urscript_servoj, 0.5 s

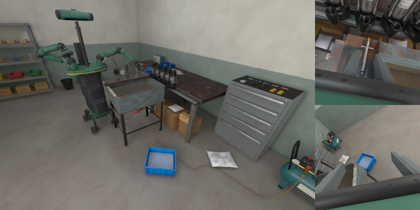R joints 106 75 141 144 98 -61 71, 427 -241 642, 86 10 -50, -6 -95 -30, 110. L joints 66 66 42 74 83 -51 96, 481 730 325, 9 65 -76, 99 -14 0, 33. Torso joints 665. Base. Camera 2200 -527 988, -64 57 -51, 66 75 2
servoj([1.8554, 1.3054, 2.4662, 2.5046, 1.7063, -1.0641, 1.2408]) # right
rq_move(0) # right
servoj([1.1569, 1.1496, 0.7399, 1.2838, 1.4533, -0.8903, 1.6764]) # left
rq_move(179) # left
set_torso([0.665])
set_base([0.000, 0.000, 0.0000])

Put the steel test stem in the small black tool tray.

servoj([1.8550, 1.3045, 2.4660, 2.5044, 1.7058, -1.0640, 1.2416]) # right
servoj([1.1393, 1.2296, 0.7218, 1.1759, 1.4465, -0.8604, 1.6313]) # left
rq_move(200) # left
set_base([0.000, 0.000, -0.0005])
